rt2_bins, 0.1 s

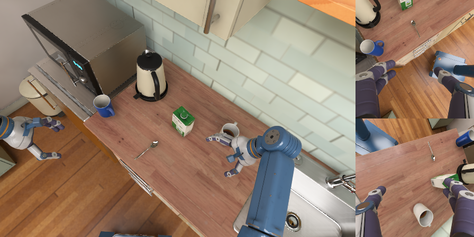R 584 -370 1172, 11 45 -89, 81 47 34, 121, tips 0 -70 146, 12 68 147, -12 68 147. L 579 181 1206, 16 -41 -90, -96 -28 -5, 80, tips 0 49 146, 12 -48 147, -12 -48 147. Camera 355 -190 1830, 49 -3 -87, 6 -100 6

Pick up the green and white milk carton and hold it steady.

0 136 132 124 135 131 116 11 128 128 128 128 128 128 128 128 128 129 127 127 130 123 114 93 128 128 128 128 128 128 128 128 128
